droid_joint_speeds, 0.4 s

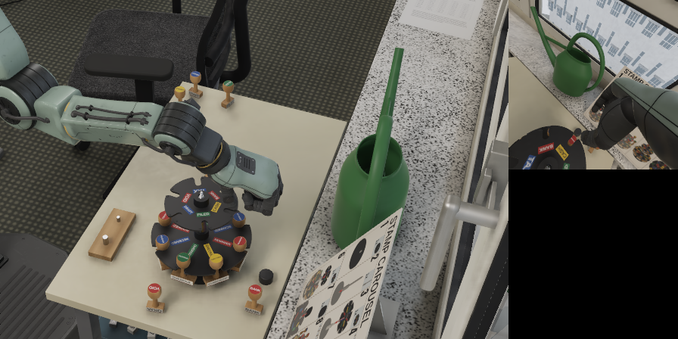R joints 1 26 84 24 -80 -23, 708 93 945, -7 14 -99, 89 46 0, 29, tips 19 23 149, 19 90 150, 8 52 89, -13 48 80. Torso joints 724. Camera 1156 -827 2032, -31 64 -70, 88 47 4

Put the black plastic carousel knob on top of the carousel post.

[0.08, 0.50, -0.95, 0.44, -0.11, -0.93, 0.75, 0.000, 0.000, 0.000, 0.000, 0.000, 0.000, 0.000, 0.000, 0.000, 0.000, 0.000, 0.000, 0.000]
